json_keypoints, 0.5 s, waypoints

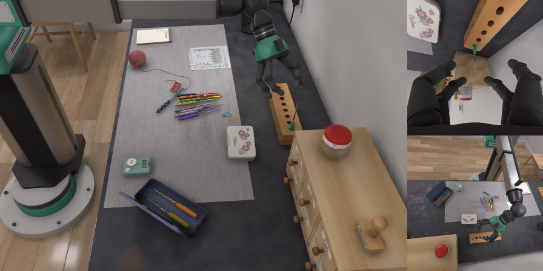R 295 1053 160, 59 31 -74, -47 88 0, 95, tips 18 -43 147, 18 69 147, -18 26 147, -18 -26 146. Camera 1056 800 801, -68 2 -73, 5 100 -3
{"arm": {"points": [224.2, 1014.9, 249.2, 321.9, 1001.6, 159.8, 268.1, 1103.7, 160.2], "thumb": [18.4, -42.7, 146.7], "index": [18.4, 68.7, 147.1], "middle": [-18.4, 26.0, 146.7], "ring": [-18.4, -25.8, 146.3]}}

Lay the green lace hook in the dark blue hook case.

{"arm": {"points": [260.1, 1033.6, 249.0, 358.1, 1019.8, 159.5, 303.8, 1123.0, 160.2], "thumb": [18.4, -42.3, 146.5], "index": [18.4, 70.2, 147.1], "middle": [-18.4, 26.1, 146.6], "ring": [-18.4, -25.9, 146.3]}}
